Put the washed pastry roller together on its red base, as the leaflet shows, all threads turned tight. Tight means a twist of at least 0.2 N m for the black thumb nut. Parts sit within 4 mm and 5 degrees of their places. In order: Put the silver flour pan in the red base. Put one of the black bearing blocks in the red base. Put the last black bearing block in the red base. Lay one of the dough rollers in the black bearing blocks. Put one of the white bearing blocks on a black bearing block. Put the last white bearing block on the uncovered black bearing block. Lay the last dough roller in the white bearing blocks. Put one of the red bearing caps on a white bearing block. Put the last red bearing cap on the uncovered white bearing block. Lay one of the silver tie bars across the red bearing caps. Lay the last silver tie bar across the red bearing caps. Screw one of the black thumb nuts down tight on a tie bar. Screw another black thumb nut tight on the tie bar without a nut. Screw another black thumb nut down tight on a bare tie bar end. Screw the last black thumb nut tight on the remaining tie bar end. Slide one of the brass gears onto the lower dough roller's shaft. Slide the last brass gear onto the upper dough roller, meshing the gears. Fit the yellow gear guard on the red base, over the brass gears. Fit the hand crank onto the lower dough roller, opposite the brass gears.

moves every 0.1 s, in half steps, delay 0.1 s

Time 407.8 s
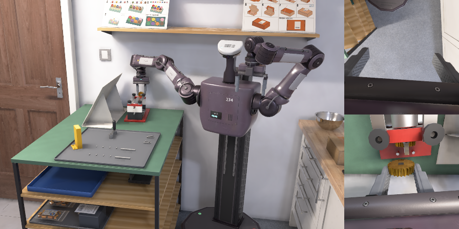C520 R441669830500600497400500504039e486599766 L587604622500600500588500453110e659566643

R490520495500500500500
R496508489
R501500483
R502498482
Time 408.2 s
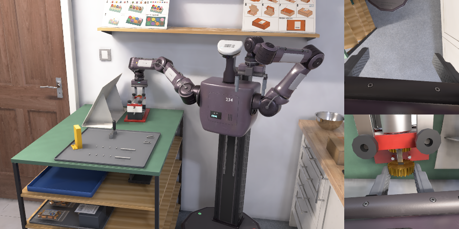C520 R439674829500600497400500504039e484602767 L587604622500600500588500453110e659566643

R503498484
hold
hold
hold
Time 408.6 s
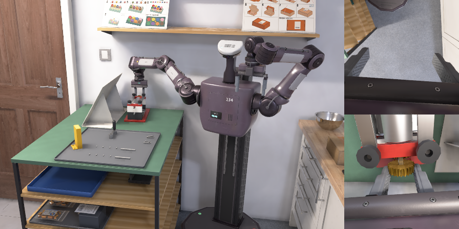C520 R439674827500600497400500504039e487600767 L587604622500600500588500453110e659566643

R501498491
R501496485
R502498482
R503498484
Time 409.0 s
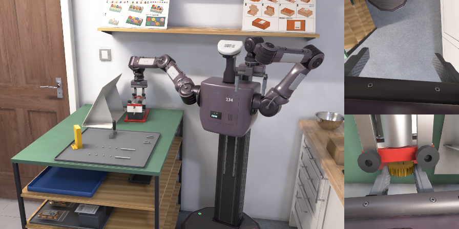C520 R439674825500600497400500504039e488599768 L587604622500600500588500453110e659566643

hold
hold
R501498497
hold
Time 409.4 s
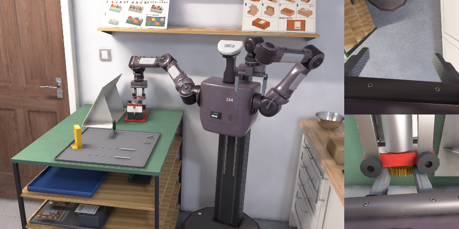C520 R439674823500600497400500504039e490598768 L587604622500600500588500453110e659566643

hold
R501498497500500500513
hold
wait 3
R504498499
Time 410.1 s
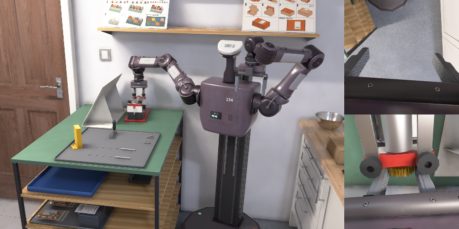C520 R439674823500600497400500504052e490598768 L587604622500600500588500453110e659566643

R504496501
R503486503
R502474506
R500458506
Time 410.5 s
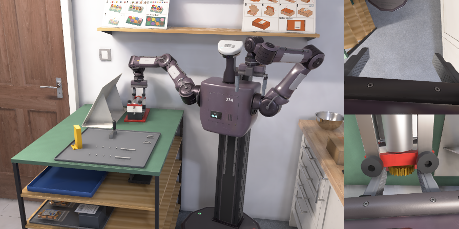C520 R439672823500600497400500504052e490598768 L587604622500600500588500453110e659566643

R500446506
R498446501500496500500
R495450491500490500500
R491446473500482500500
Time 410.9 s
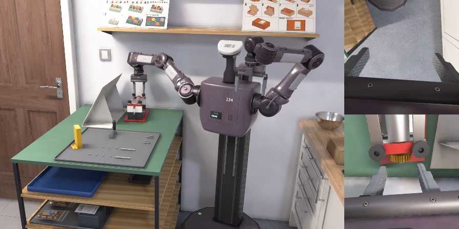C520 R438662825500600497400500502052e484596763 L587604622500600500588500453110e659566643

R484440453501472502500e506452468
R480446433499466503500e518444466
R476456417498464501526
R472466410500462500500
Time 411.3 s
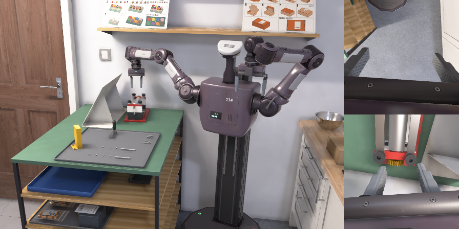C520 R435650815500600497401499483052e485586756 L587604622500600500588500453110e659566643

R469476407501462502500e528456476
R467482403499464503500e529460473
R468486399498464501500e518474479
R468490399500464500500e506490494
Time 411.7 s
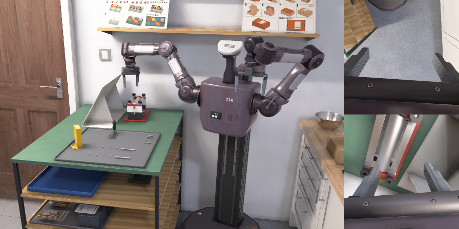C520 R427644794500600498411499455078e492576750 L587604621500600500588500453110e659566643

R466492400501464502500e502498499
R466494400499466503500
R469496401498466501500
R469498401500466500500
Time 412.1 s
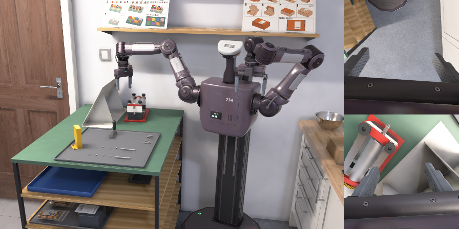C520 R419643771500600498426499432078e493574748 L587604621500600500588500453110e659566643

R466500400500466500500
R464500400498466501500
R465502402498466501500
R465502402501466502500
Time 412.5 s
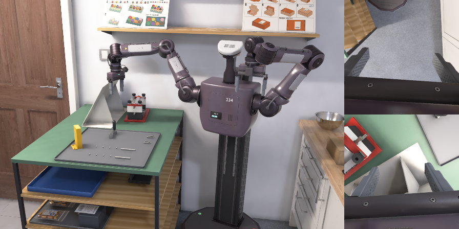C520 R411643748500600499447499415078e488573743 L587604621500600500588500453110e659566643

R465500402501466502500e468496454
R463502403498466501500e465498446
R462502401498466501500e464504443
R460504401499466503500e462508439
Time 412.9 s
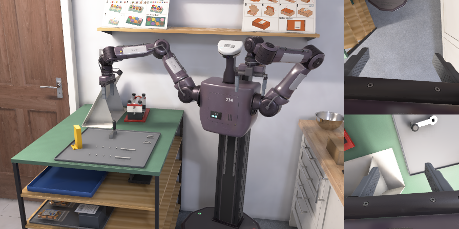C520 R403644726500600499471499404078e480572732 L587604621500600500588500453110e659566643

R461506403499466503500e463510434
R461508403500464500500e464516430
R459510404500464500500e459524423
R457512405499464503500
